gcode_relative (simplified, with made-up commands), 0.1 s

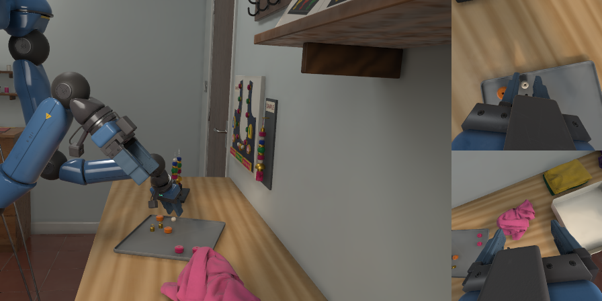R 536 -230 315, 70 0 -71, 0 -100 0, 94. L 516 370 42, 26 51 -82, 89 -46 0, 30. Camera 720 -1113 515, -2 99 -16, 100 3 5

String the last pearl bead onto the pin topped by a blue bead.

T2 G91 G1 X0.4 Y0.1 Z-4.6
